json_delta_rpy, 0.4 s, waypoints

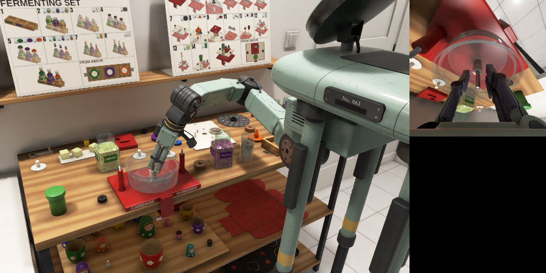R 509 345 89, 27 27 -92, -71 70 0, 33. Base. Camera -340 696 632, 76 -47 -44, -52 -86 3

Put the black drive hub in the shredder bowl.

{"arm": {"position": {"x": 10.2, "y": -41.2, "z": 50.0}, "rotation": {"roll": 0.8, "pitch": 2.7, "yaw": -5.0}}, "base": {"forward": 0.6, "left": -0.6, "turn_left": 0.0}}
